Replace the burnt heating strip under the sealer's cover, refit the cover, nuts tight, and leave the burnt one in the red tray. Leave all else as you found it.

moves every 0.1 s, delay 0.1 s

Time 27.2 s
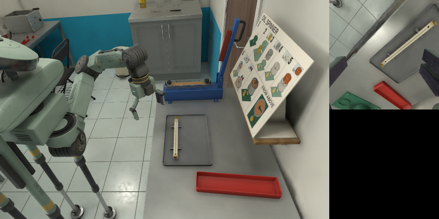C539 R474644429509599495574497567120e402618483

hold
R500497500
R500490500e500491500
R500482500e500482500
R500476500e500477500
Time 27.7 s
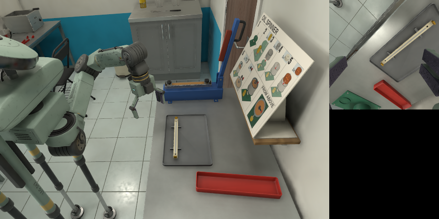C539 R474641429509599495574497567120e403617482

R500475500e501477499
R500477500e500478500
R500483500e499480501
R500491500e499486501
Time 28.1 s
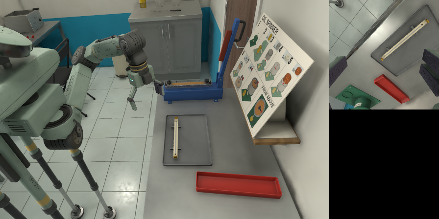C539 R474631429509599495574496567120e403607482

R500497500
hold
hold
hold
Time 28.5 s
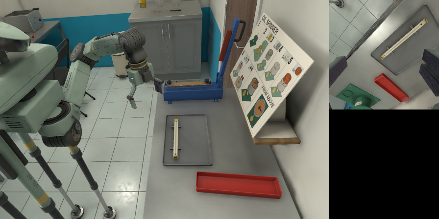C539 R474629429509599495574497567120e402603483

hold
Re505506502
Re513516506
Re518521507
Re514516505
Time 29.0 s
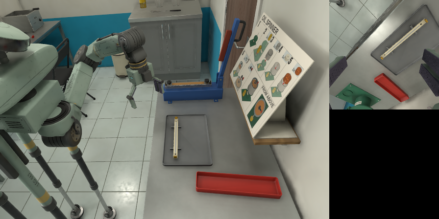C539 R474629429509599495574496567120e405606484

hold
hold
B500501501
B503506504
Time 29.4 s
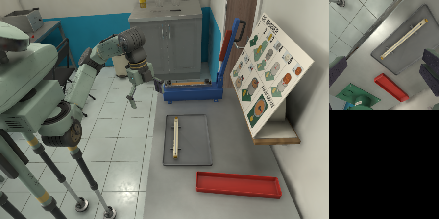C539 R474629429509599495574496567120e409610485

B507514510
B512522516
B515529522
B517534526
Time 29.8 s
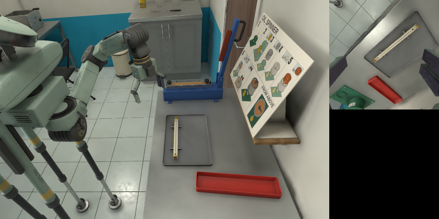C539 R478629440509599496571496570120e410610492

B519537528
B520539528
B518537527
B516533525
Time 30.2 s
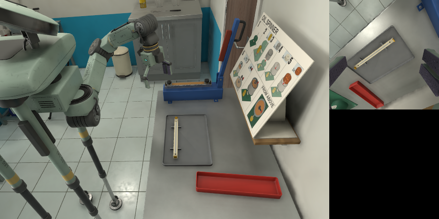C539 R485629466510599496565497576120e413610511

B513526520
B510520515
B506512509
hold
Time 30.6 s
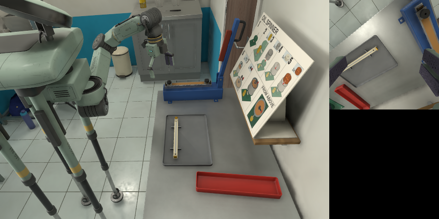C539 R488630485510599496561497579120e414610528

hold
hold
hold
hold
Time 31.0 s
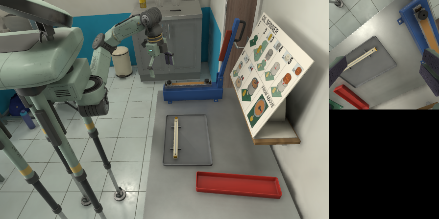C539 R488629485510599497561497579120e414610529

hold
R500502502501502500460e497498499
R501504506502505500460e494495498
R501506510504508499460e490493497
R501507512506511498460e487492496
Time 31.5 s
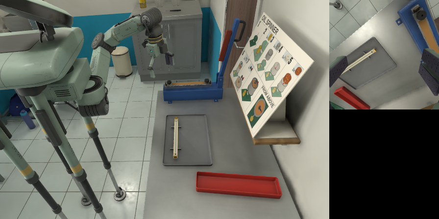C539 R488630486510600498564495577116e412609528

R501510515507514499460e486494497
R502511516508515499460e491502500
R502511518508515498460e493509503
R502512518508516498460e490506501
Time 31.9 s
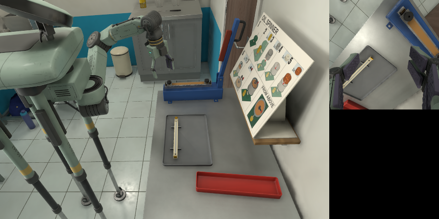C539 R489634492512599506577487563082e407608528

R502511517508516499463e486498498
R502511517508515499500e488503500
R502511517508515498500e491511503
R502512517508515498500e492515504
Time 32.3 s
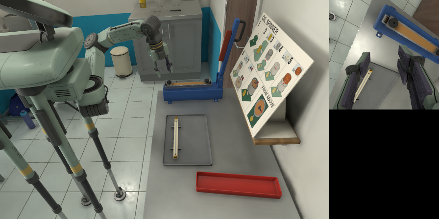C539 R490639500517598514589479541045e403610528

R502510516507514499500
R501509513506512499500
R501506510505509499500
R501504507503506499500
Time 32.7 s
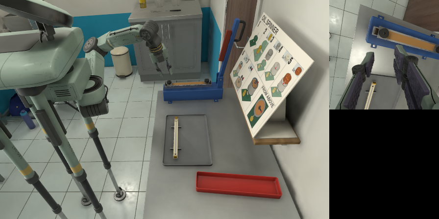C539 R491644506522596519595474519036e400616530

R500502503
hold
hold
hold
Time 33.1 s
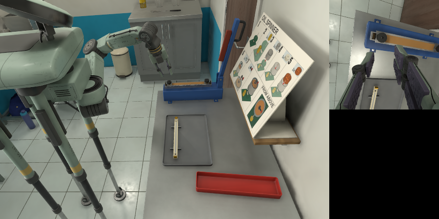C539 R491645508524595521595473514036e399618530

R501502501500503501500e499495498
R501503503499506503500e498492497
R502505505498510505500e498491497
R503507507497513506500e503498500
R503509508497515507500
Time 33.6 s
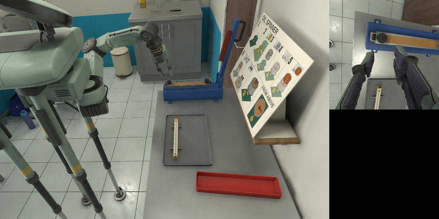C539 R492646509522596517597477506036e398615529

R503510508496516508500e511508504
R503510508496516509500e508496500
R503510509496517509500e508492499
R503510508497517508500e511498501
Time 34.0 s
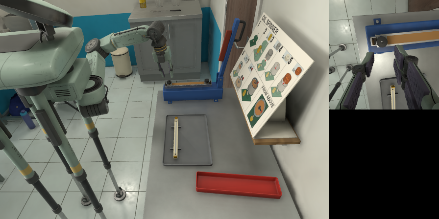C539 R493650513513599508598489484036e402616530

R503510507497516507500e513505503
R502509506497514507500e512505503
R501508504498510505500e507497500
R500512503499505503500e500491497
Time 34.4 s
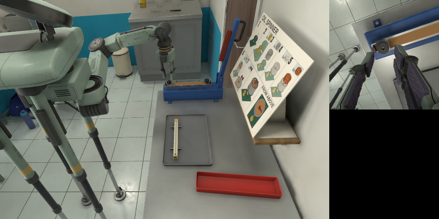C539 R494654516502600501592498461036e407617531

R501517503500502501500e498495498
R501518502
R500515501
R500508501
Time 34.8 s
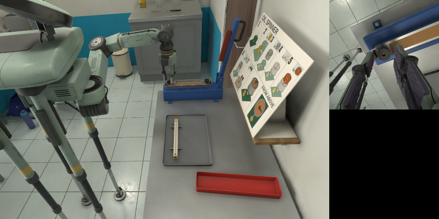C539 R495661517499600500590501456036e407616530

R500502500
hold
hold
R500500500500500500481
R500500500500496500500
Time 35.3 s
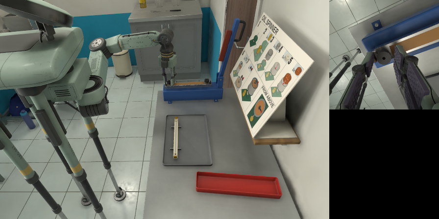C539 R495663517500600501590500457036e407617531

R500500500500478500500e498493498
R500500500500459500500
R500500499500450499500e496483494
R501500499500448499500
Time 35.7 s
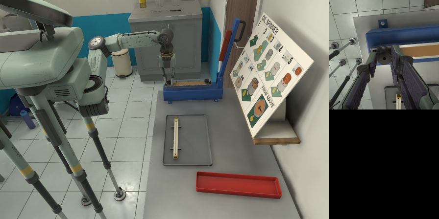C539 R494663517500600500600500496024e406615530

R501500500500447500500
R501500500500446500490e500497499
R501500500500446500500
R501500500500448500500e500502501
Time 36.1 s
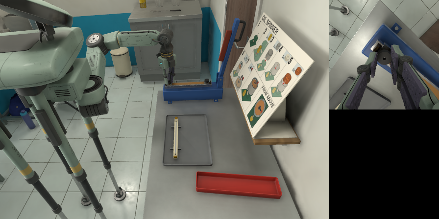C539 R494663517500600500574500567023e405610528

R501500500500447500500
R501500500500449500500e500503501
R501500500500447499500
R500500500500447500500e499501500
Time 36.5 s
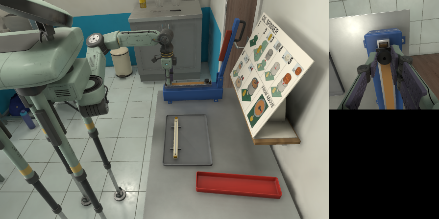C539 R495663517500600500506500600023e406610528

R500500500500447500500e500502501
R500500500500447500500
R500500500500448500500e500500500
R500500500500447500500
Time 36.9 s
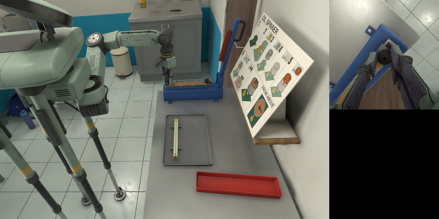C539 R495663517500600500433500574023e405609528

R500500500500448500500e500503501
R500500500500447500500
R500500500500447500500e500502501
R499500500500448500500e500502501
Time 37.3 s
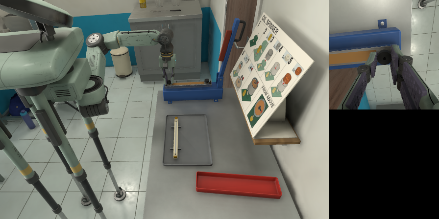C539 R495663517500600500400500506023e405609528

R499500500500448500500e500505502
R499500500500447500500e500503501
R499500499500446500500
R499500499500451500500
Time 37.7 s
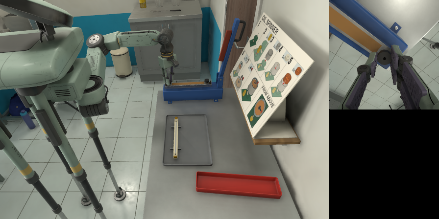C539 R495663517500600500425500434023e405611529

R499500499500469500500
R499500499500488500500
hold
hold
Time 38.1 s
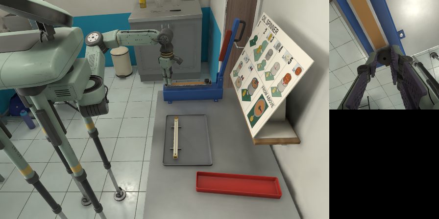C539 R495663517500600500455500411023e405607527

R500500500500500500500
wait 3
R500500499500524500510
R499500499500547500500e502518507
R499500499500557500500
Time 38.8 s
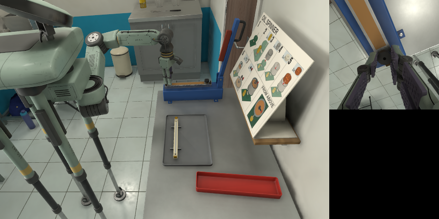C539 R495663517500600500444500417023e405609528

R500500500500557500500e504517506
R501500500500557500500
R500500500500557500500
R500500499500556500500e502506502
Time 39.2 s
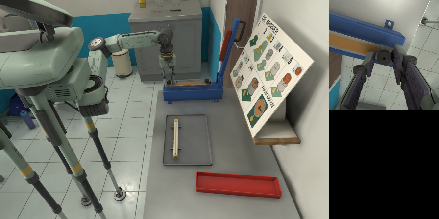C539 R495663517500600500401500486033e406617531

R500500500500556500500e500496499
R500500500501556500500e501501500
R500500500500555500500e500498499
R500500500500557500500e500500500
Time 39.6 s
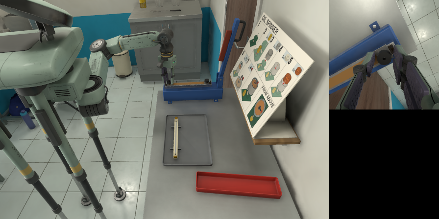C539 R495663517500600500423500563033e407619531

R500500501500556500500e501503501
R500501500500556500500e500499500
R500501500500556500500e501501500
R500500500500557500500e500500500
